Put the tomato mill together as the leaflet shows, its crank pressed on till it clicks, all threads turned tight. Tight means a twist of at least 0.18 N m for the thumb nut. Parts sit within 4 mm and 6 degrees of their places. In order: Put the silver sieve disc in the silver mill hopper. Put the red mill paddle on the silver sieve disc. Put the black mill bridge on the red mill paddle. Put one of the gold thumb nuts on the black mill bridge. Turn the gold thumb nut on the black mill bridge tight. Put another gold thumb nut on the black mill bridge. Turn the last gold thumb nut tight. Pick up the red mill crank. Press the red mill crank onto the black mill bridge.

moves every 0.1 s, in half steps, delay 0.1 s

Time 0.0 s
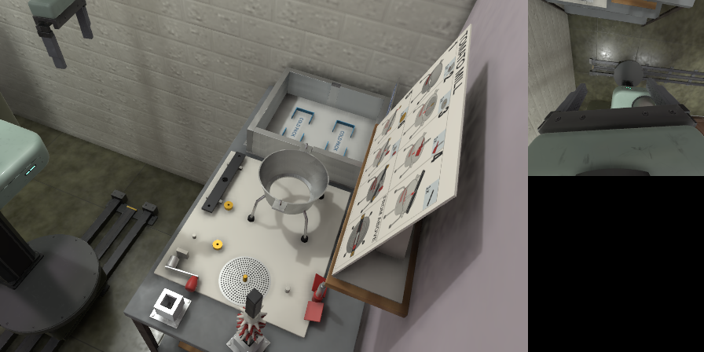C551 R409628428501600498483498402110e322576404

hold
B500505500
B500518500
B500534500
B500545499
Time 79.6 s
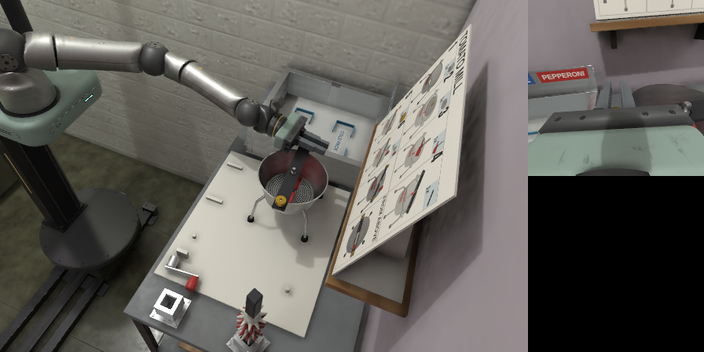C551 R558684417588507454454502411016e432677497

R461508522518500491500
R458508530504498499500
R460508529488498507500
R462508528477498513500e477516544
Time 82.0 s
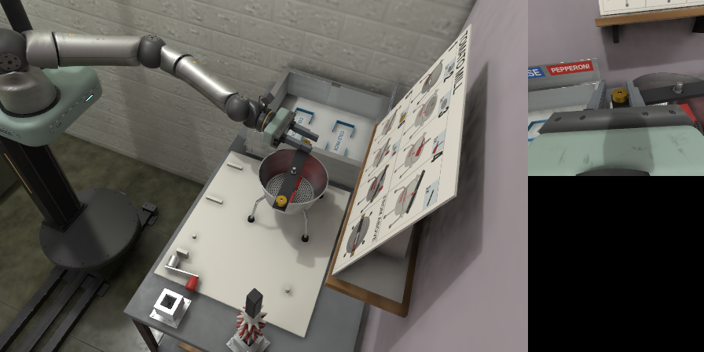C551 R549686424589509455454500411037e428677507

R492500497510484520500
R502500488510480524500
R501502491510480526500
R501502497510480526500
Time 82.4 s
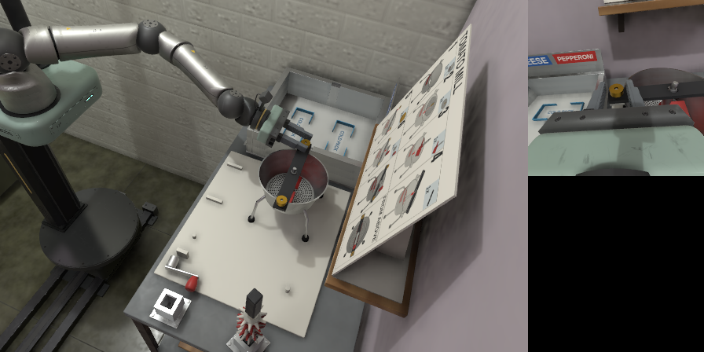C551 R547686423591527469468500405037e431661506

R501502502509480527500
R499502503507480527500
R499500503507480527500
R498500501506480526500
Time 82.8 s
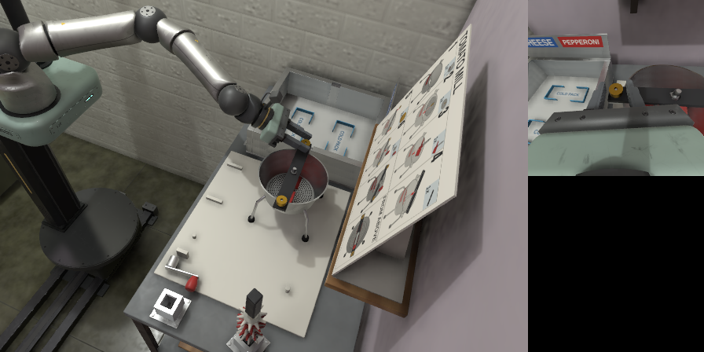C551 R547686424588545483481500402037e433651500

R498500501503482525500
R498500501502488516500
hold
hold
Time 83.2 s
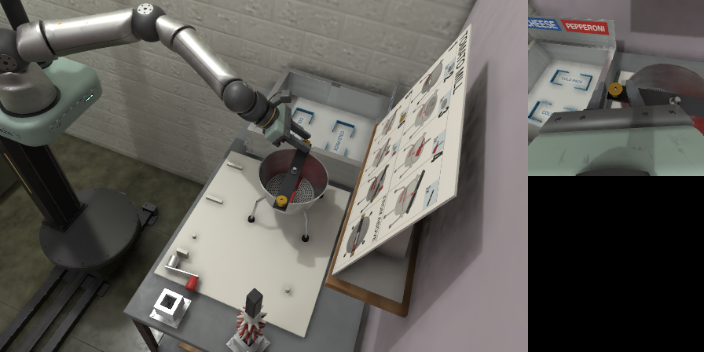C551 R547686424582557493491500400037e435645492

R500500500500500500483
hold
hold
hold
R501500497500504500494
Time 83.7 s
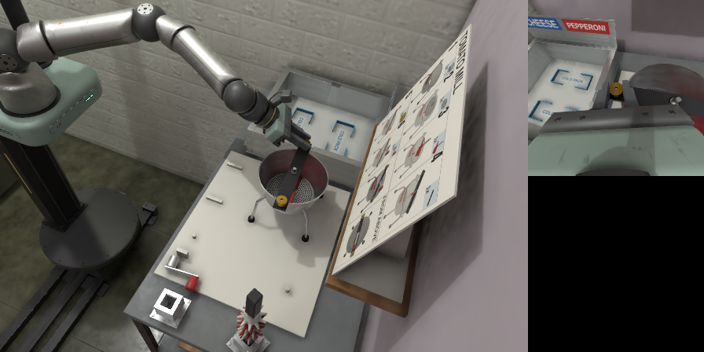C551 R547686424581558494492500400023e435644492

R500502496500516500500
R500502496500530500500
R500502496500536500500
R500502496500536500500
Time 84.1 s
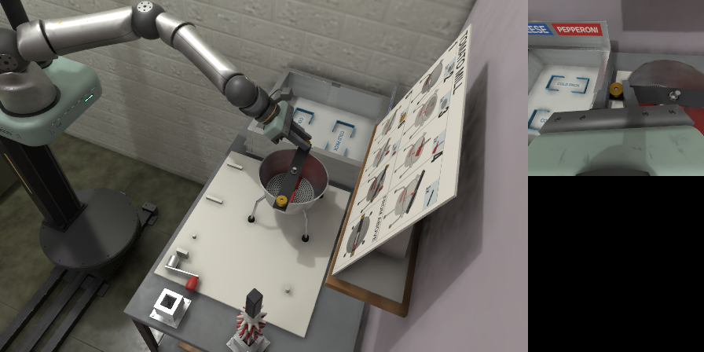C551 R547686424580558482477501403023e434645495

R500502496500536500500
R499502496500538500500
R499502496500538500500
R499502496500538500500
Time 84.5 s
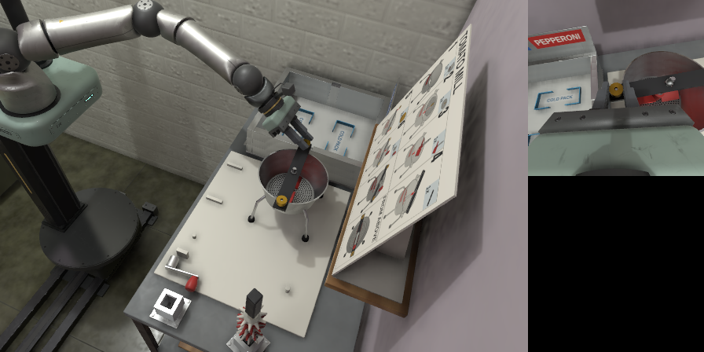C551 R547686423572558461452500412024e432646500

R499500496500536500500
R499500496500534500500
R497500497500522500500
hold
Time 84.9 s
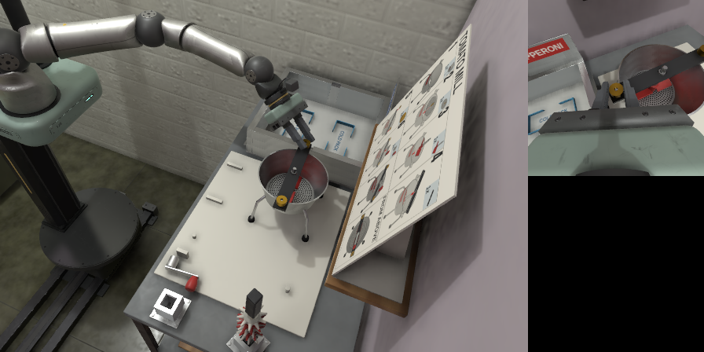C551 R546686423560558444432499427025e433655501

hold
R499500498502516499500
R497500497502532499500
R499500496500536500500
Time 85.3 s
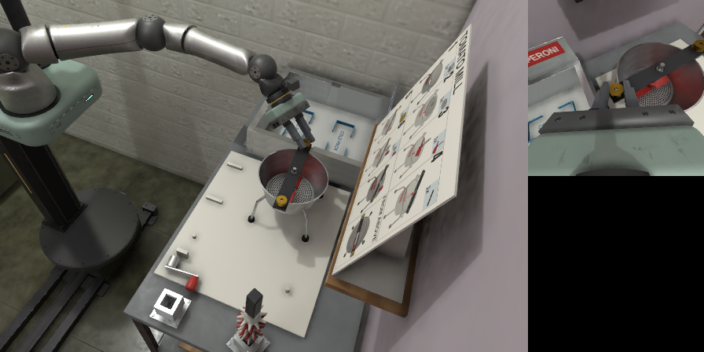C551 R546686423552558437423500436025e434659498

R499500496500532500500
R499500498499518498500
R499500498499506498500
hold
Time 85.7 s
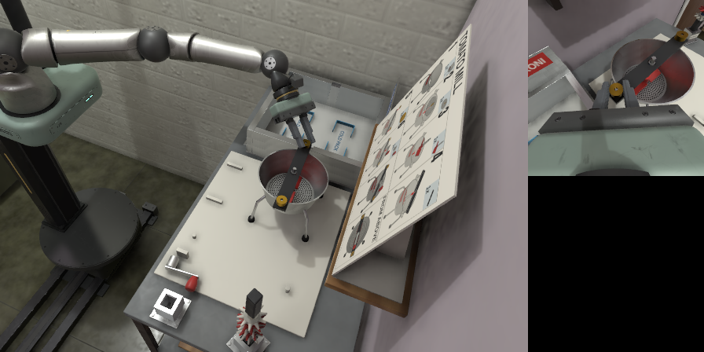C551 R546686422542557430414500448024e436661492

hold
R499500498502500499514
hold
hold
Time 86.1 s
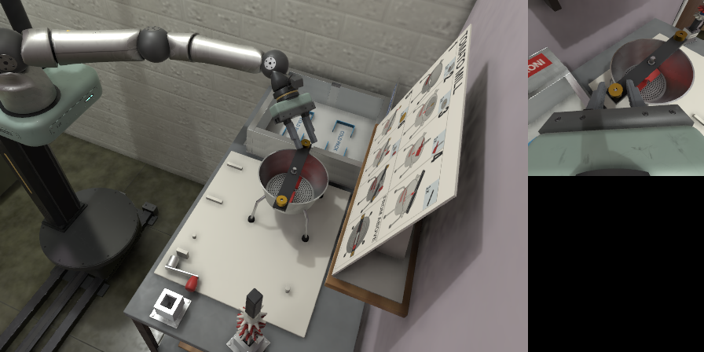C551 R546686422542557430414500449038e436661492

hold
R497496503
R476472510507502501500
R451450513513506501497
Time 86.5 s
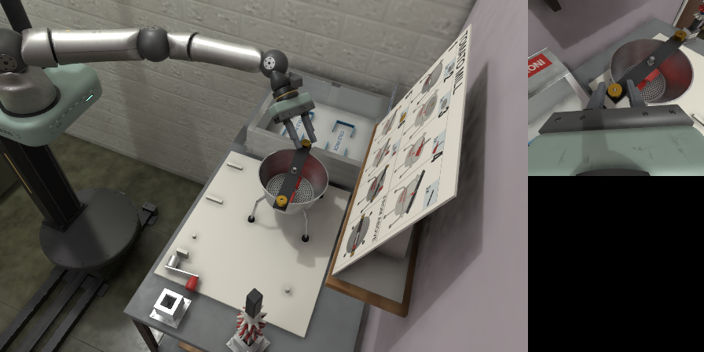C551 R545685422542558430414500449038e435661493

R425456496520510503500
R412480475527514504500
R411496462532518504500
R416504456532518504500
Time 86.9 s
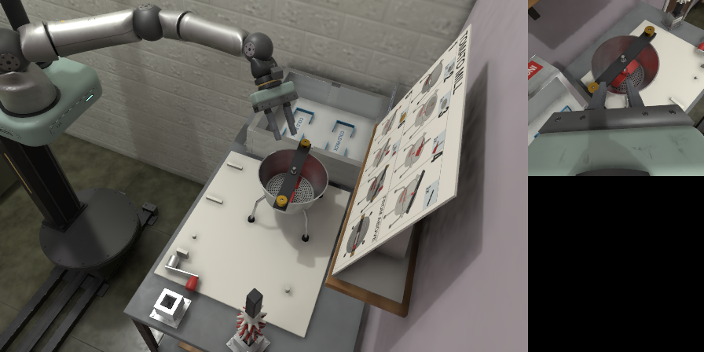C551 R528678420535570438410507457035e432651503

R423516449532516504500e504464479
R431526442532516504500
R436534437532516504500
R440538436532516504500
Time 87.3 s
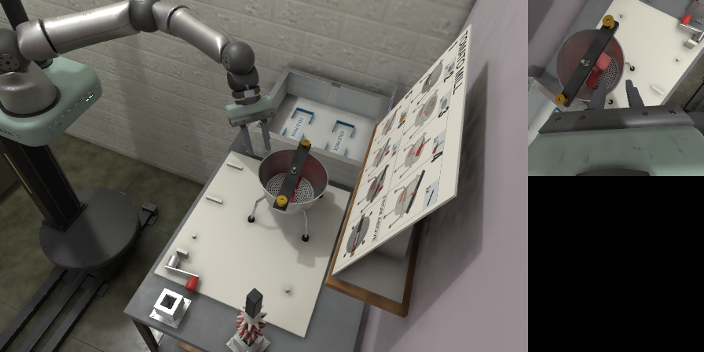C551 R510683406525586456405514473035e433640497

R441540435532516504500
R441540433532518504500
R439540434532516504500
R441538435532516504500
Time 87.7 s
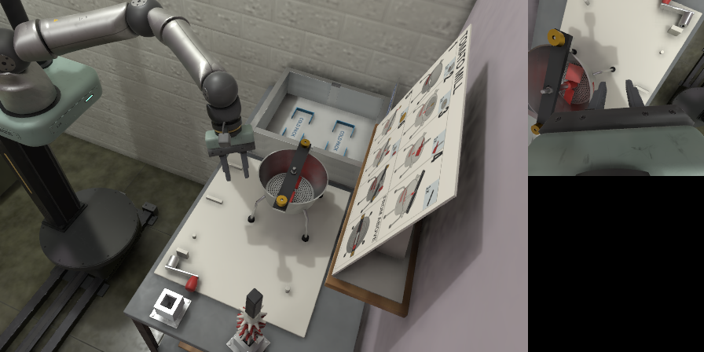C551 R497692391518595476402515489035e435636480

R441538435531516502500
R442538437531516502500e502506404
R442536437532516504500
R443538434532516504500
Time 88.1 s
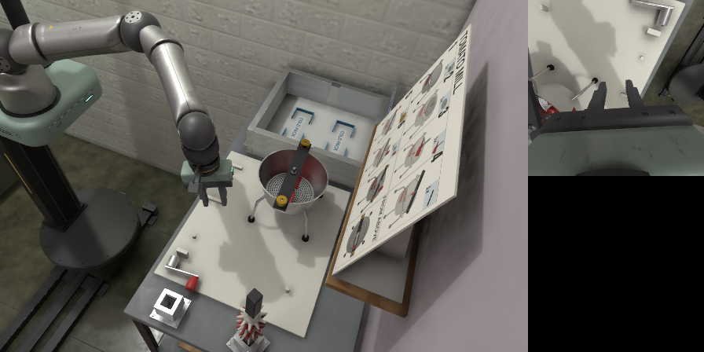C551 R484701377513599498401513505035e436636459

R443536434531516503500
R444536436531516502500
R444536436531516502500
R441536435532516504500
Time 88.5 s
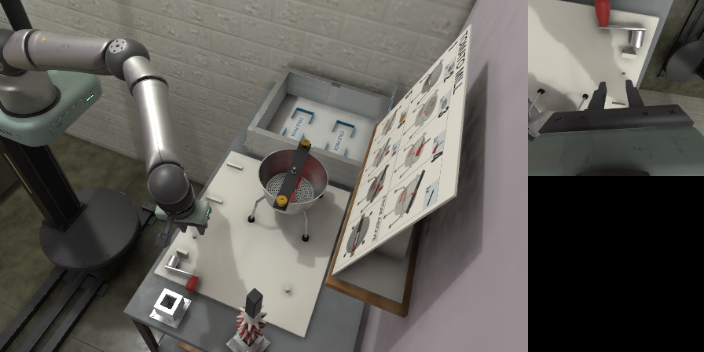C551 R473708364512598518402508518035e433639440

R441534435532516504500
R447532439529514503500
R468518463517510500500
R491506489
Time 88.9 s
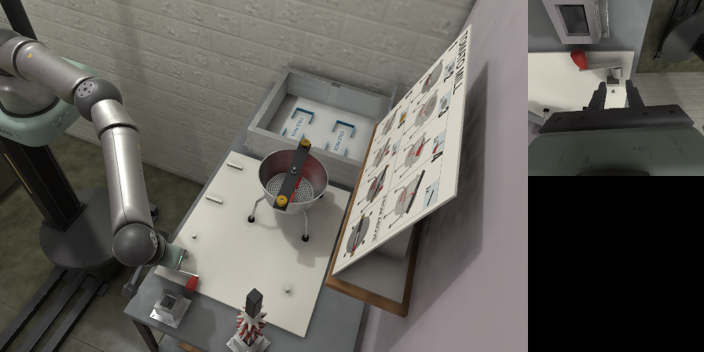C551 R460715350512591539405500531035e419649410

R503500503500500500500
hold
hold
hold
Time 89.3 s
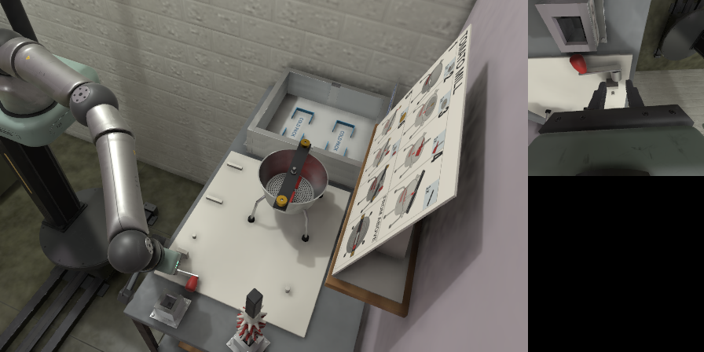C551 R461715350512591539405500531035e419649410

hold
R504534509500496500500
R506564519500494500500
R507558517
